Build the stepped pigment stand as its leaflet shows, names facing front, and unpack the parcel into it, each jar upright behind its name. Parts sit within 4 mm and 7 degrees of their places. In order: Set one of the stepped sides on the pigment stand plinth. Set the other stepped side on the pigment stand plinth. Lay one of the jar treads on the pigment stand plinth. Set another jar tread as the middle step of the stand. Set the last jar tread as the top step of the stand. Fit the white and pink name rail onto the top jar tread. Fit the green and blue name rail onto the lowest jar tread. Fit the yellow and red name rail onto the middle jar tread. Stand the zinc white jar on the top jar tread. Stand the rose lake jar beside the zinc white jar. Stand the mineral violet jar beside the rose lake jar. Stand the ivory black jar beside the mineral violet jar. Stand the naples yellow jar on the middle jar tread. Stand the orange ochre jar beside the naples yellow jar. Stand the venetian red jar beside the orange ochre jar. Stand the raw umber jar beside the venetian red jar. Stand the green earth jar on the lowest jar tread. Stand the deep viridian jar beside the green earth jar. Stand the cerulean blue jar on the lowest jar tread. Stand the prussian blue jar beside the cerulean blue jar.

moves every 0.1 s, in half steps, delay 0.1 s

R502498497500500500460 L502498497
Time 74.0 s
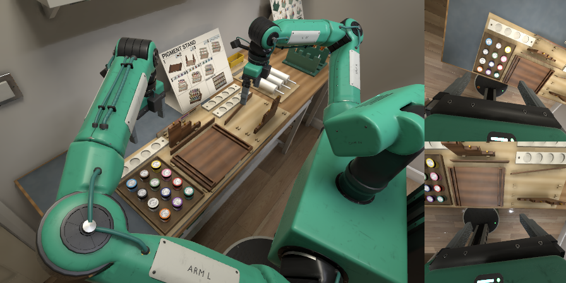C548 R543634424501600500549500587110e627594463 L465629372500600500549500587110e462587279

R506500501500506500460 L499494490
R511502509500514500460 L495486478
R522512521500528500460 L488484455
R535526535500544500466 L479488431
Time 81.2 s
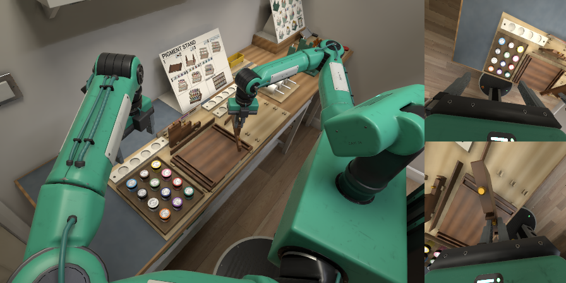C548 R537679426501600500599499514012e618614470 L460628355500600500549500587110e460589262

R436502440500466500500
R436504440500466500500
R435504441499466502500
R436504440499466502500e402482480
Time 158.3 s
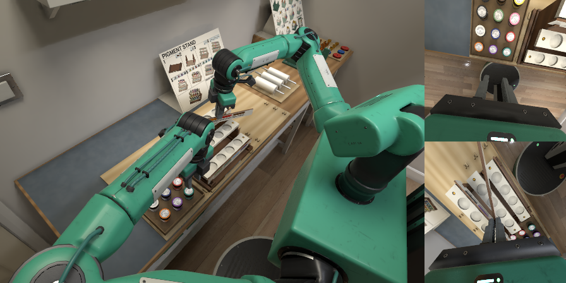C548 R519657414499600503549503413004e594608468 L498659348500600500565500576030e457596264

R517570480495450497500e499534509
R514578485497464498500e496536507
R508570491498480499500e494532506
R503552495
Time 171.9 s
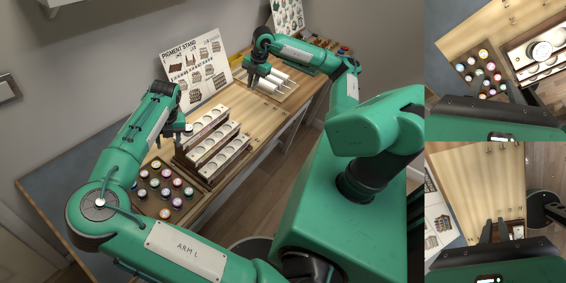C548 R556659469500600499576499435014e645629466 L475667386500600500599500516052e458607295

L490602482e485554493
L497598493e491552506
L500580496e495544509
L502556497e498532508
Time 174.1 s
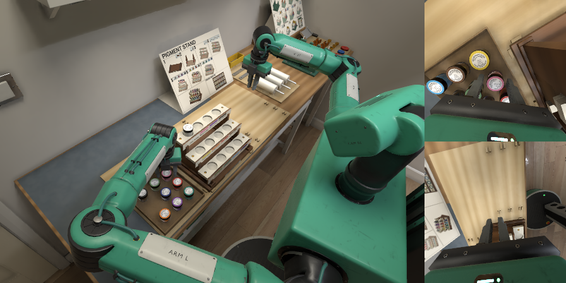C548 R556659470500600499576499435014e645629466 L472702383500600500599500514052e454627293

L502498497500500500460
L499498497500500500490
L499498497500500500490
L501498498500500500490
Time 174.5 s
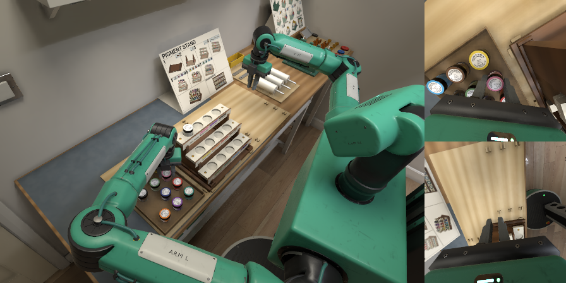C548 R556659470500600499576499435014e645629466 L472702383500600499599500514037e454627293

hold
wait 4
L502482497
L502460497
L499428497e503460495
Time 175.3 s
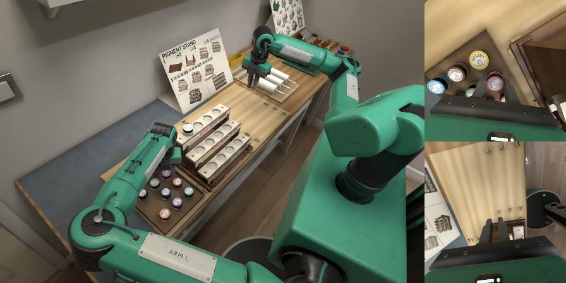C548 R556659470500600499576499435014e645629466 L473700383500600499599500514037e454625293

L501404498e506446494
L504394500
L507392504500498500500
L516396517500496500500
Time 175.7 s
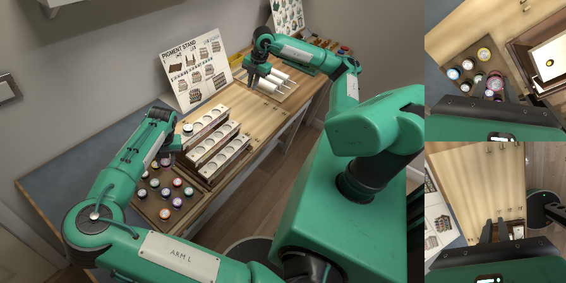C548 R556659470500600499576499435014e645629466 L473682383500600500599500514037e455616292

L527400533500494500500e526450535
L540414550500492500500e534456556
L548426563500492500500e541462567
L556444569500490500500e546472578
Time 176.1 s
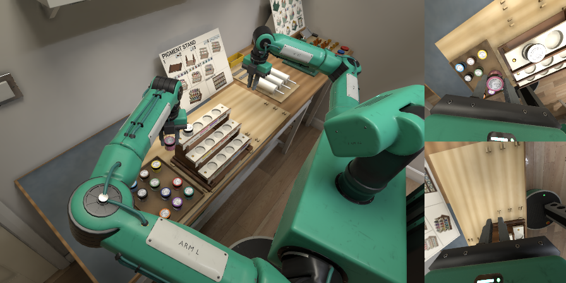C548 R556659470500600499576499435014e645629466 L480659392500600499598500519037e463603303

L561460577502488501500e552482583
L563480581502488501500e557492587
L563498581502488501500e558504585
L556522569502488501500e550518575
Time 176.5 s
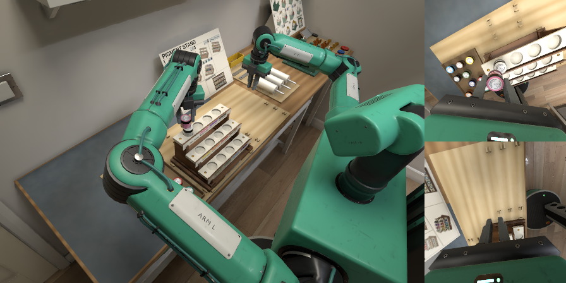C548 R556659470500600499576499435014e645629466 L493652410500600499596500528037e475601321

L542542554503490499500e538528561
L523550528e517532537
L507544507e502526513
L502530497
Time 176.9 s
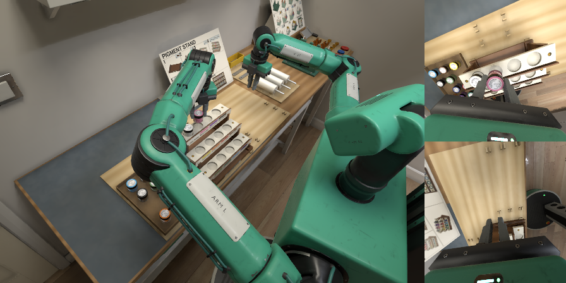C548 R556659470500600499576499435014e645629467 L501661421500600500594500533037e479606329

L500512496
L499504497
hold
hold
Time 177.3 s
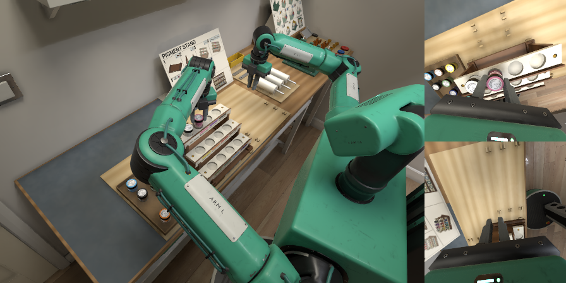C548 R556659470500600499576499435014e645629466 L501664420500600500594500533037e479607329

hold
L500508496
L500516496
L502514497
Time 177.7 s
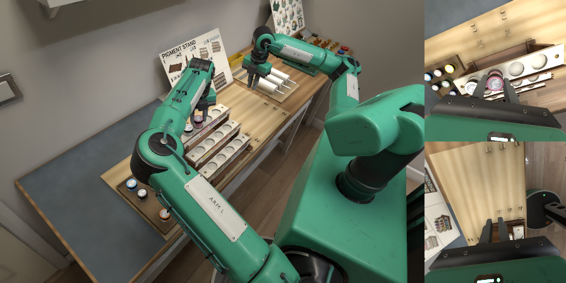C548 R556659470500600499576499435014e645629466 L500666420500600500594500533037e478608329

L502508497500500500511
hold
hold
hold
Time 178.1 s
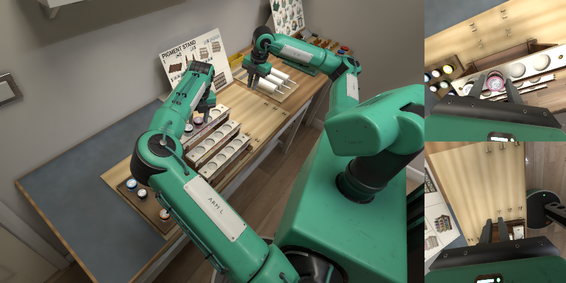C548 R556659470500600499576499435014e645629467 L501668420500600500594500533048e478609329

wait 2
L500480496
L500462496
L497452482
L494452464500502500508e490470475
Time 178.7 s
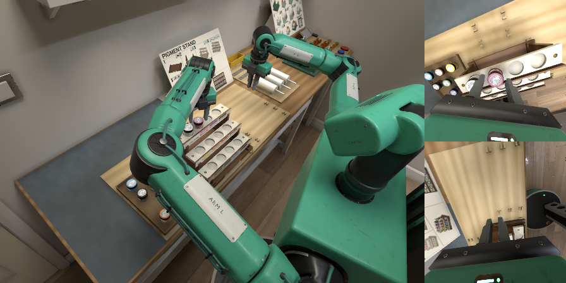C548 R556659470500600499576499435014e645629467 L500663420500600500594500533048e478607329

L486472435500506500500
L480500410500508500500
L476522398500508500500
L477536397498508499500e447510418
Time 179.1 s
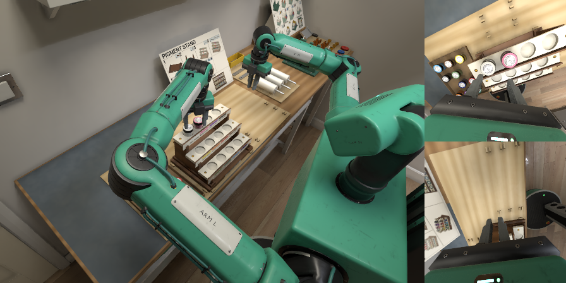C548 R556659470500600499576499435014e645629467 L497659405500600500596500529056e471603317

L479546400498508499500e453514420
L481550404498508499500e458518420
L480554406498508499500e461526422
L480556406500508500500
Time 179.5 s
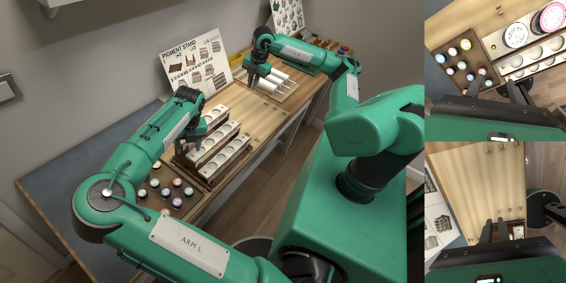C548 R556659470500600499576499435014e645629466 L491671381500600500598500522056e458607293

L479558408500508500500
L482560411498506499500
L481564416497506501500
L484564422500506500500e486530435
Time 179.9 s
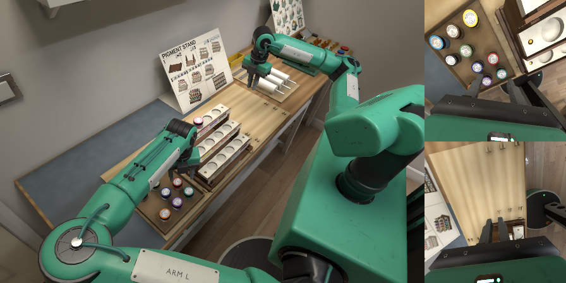C548 R556659470500600499576499435014e645629466 L488683364500600500598500517056e453613280

L489554442500504500500
L492542463500504500500
L497524482
L500510493
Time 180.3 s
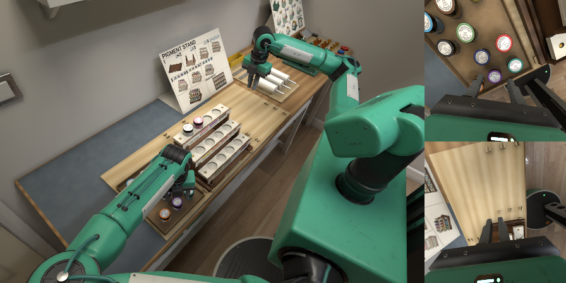C548 R556659470500600499576499435014e645629466 L485695353500600500599500514056e451619268

L501504498
L501502498
hold
hold
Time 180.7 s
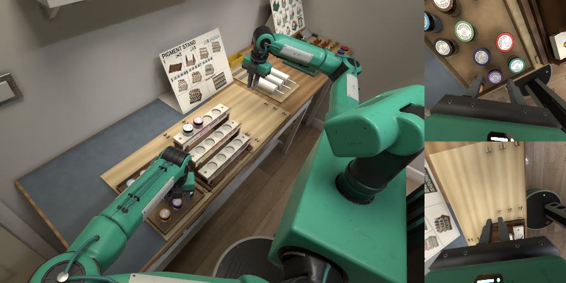C548 R556659470500600499576499435014e645629466 L485695353500600500599500514056e451620268

L501508498
L501518498
L501526498
L501526498
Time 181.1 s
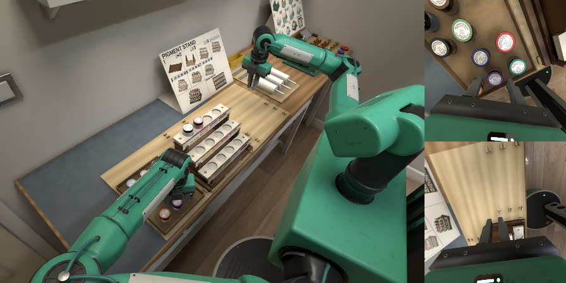C548 R556659470500600499576499435014e645629466 L485699353500600500599500514056e450622269

L501520498
L499510497
hold
hold
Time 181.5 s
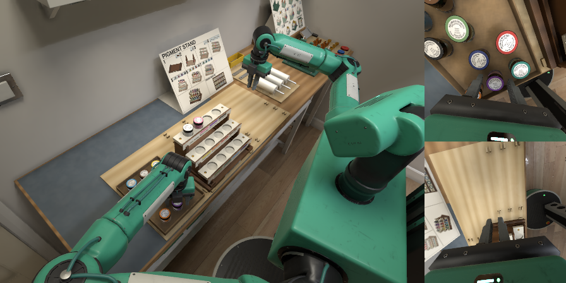C548 R556659470500600499576499435014e645629466 L485702353500600500599500514056e450624269

L501498498500500500460
L501498498500500500460
L501498498500500500460
L501498498500500500490
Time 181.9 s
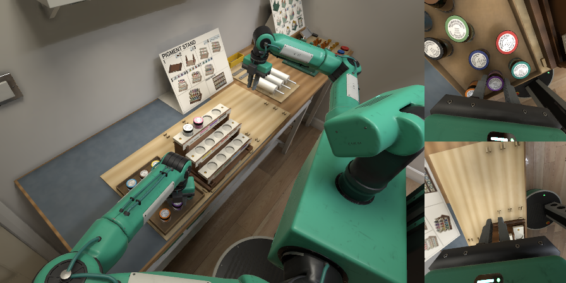C548 R556659470500600499576499435014e645629466 L485702353500600500599500514037e450624269

L501498498500500500490
L499498497500500500490
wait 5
L501482498
L502462501
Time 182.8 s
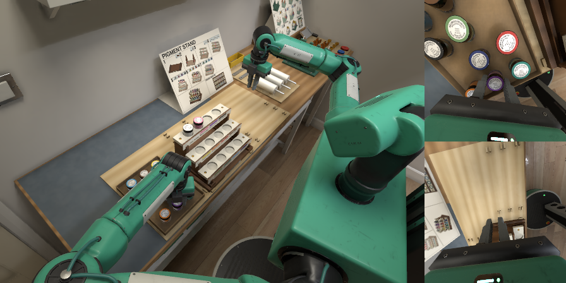C548 R556659470500600499576499435014e645629466 L485702353500600499599500514037e450624269

L505434510e506460509
L511412523500498500500
L515406540500496500500
L518410551500496500500
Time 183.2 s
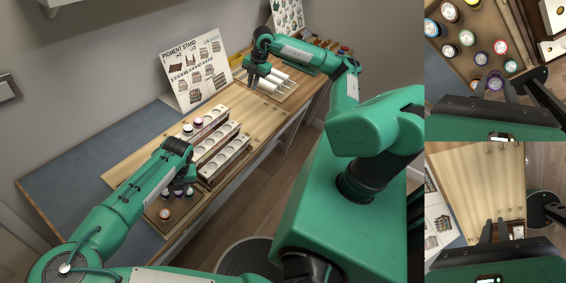C548 R556659470500600499576499435014e645629466 L487684359500600500599500515037e452613273

L521416562500496500500
L524422568500494500500e524458568
L527430575502494501500e529460574
L526434579502494501500e532470578
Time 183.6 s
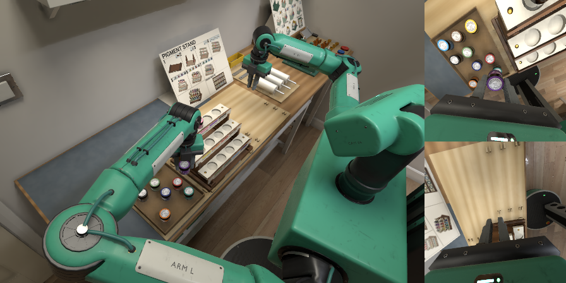C548 R556659470500600499576499435014e645629466 L491668372500600499598500519037e455606283

L529440583500494500500e537474581
L529446586500494500500e541476582
L530452589502494501500e545482584
L531458592502494501500e551486585
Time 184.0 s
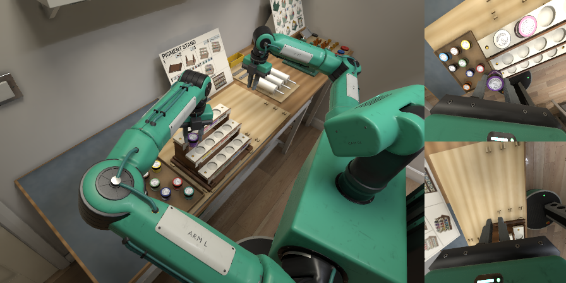C548 R556659470500600499576499435014e645629466 L498655394500600499597500524037e466599306

L531466594502492501500e557492587
L532476597503492499500e562502590
L532490597502494501500e568510588
L531506594502494501500e571522588
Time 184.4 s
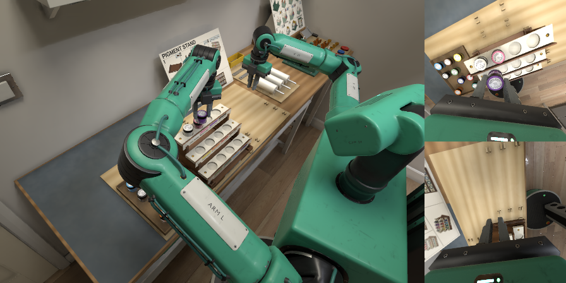C548 R556659470500600499576499435014e645629466 L504650413501600499596500529037e476598321

L527532582502494501500e562536578
L520556564502494501500e549542561
L511558535
L504548512
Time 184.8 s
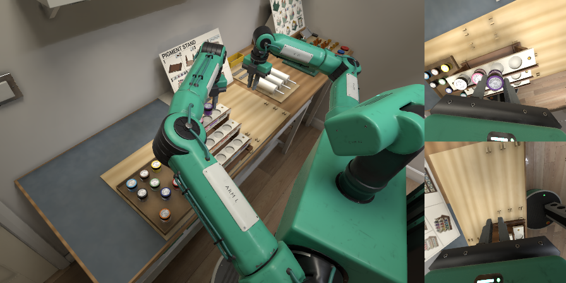C548 R556659470500600499576499435014e645629467 L510658430500600499594500533037e489604337

L500530500
L499514497
L499504497
L502502497
